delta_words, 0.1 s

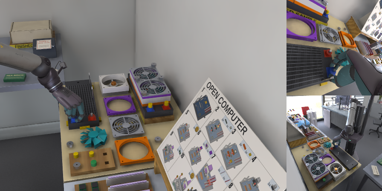R -253 800 1076, 0 100 0, 93 0 -38, 18, tips 14 29 124, 24 62 125, 6 62 125, -10 42 56, -22 42 51. Base. Camera 848, 1 54 84, 100 -2 0

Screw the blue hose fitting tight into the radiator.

R right 0 tipaway 0 close 15t502507498i500497499m500496498r500500500l501500500 B500500500
